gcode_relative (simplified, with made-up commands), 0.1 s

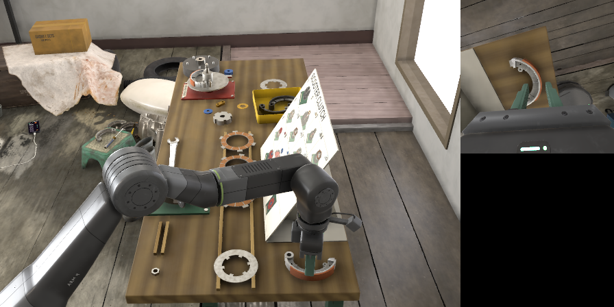R 750 35 47, 0 0 -100, -45 -90 0, 35. Base. Camera 386 -705 929, 20 80 -57, 96 -27 -4

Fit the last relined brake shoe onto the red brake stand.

G91 G1 X0.1 Y0.3 Z-7.9
